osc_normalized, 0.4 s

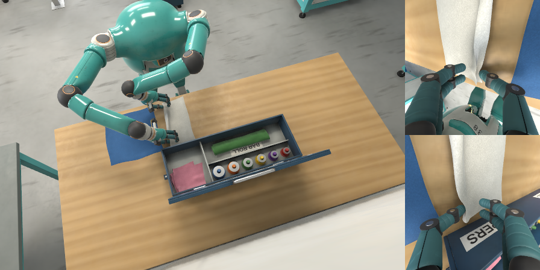R 565 -48 30, 0 51 -86, 7 86 51, 24, tips 0 -21 145, 12 20 147, -12 20 146. L 366 -38 31, 1 52 -86, -6 -85 -52, 24, tips 0 21 145, 12 -20 147, -12 -20 146. Base. Camera 1056 -19 1180, -38 10 -92, 29 96 -2

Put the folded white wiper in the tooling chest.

[0.002, -0.066, 0.134, -0.107, -0.004, 0.000, 0.61, 0.000, 0.000, 0.000, 0.000, 0.000, 0.000, 0.000, 0.000, 0.000, 0.001, -0.060, 0.134, -0.101, -0.004, 0.000, 0.61, 0.000, 0.000, 0.000, 0.000, 0.000, 0.000, 0.000, 0.000, 0.000, 0.000, 0.000, 0.000]
